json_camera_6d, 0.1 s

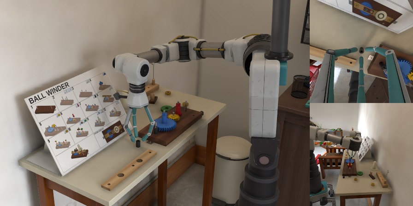R -67 136 1648, -1 91 42, 69 -30 66, 30, tips 0 -21 199, 19 10 200, -19 11 199. Base. Camera 869, 1 -90 -43
{"arm": {"position": [-0.067, 0.136, 1.648], "rotation": [-0.722, -0.299, 0.624, 0.692, -0.301, 0.656], "gripper": 0.030, "thumb": [0.000, -0.021, 0.199], "index": [0.019, 0.010, 0.200], "middle": [-0.019, 0.011, 0.199]}, "base": [0.000, 0.000, 0.000]}

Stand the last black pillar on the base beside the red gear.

{"arm": {"position": [-0.067, 0.148, 1.654], "rotation": [-0.722, -0.299, 0.624, 0.692, -0.300, 0.656], "gripper": 0.026, "thumb": [0.000, -0.019, 0.199], "index": [0.016, 0.009, 0.200], "middle": [-0.017, 0.010, 0.199]}, "base": [0.000, 0.000, 0.000]}
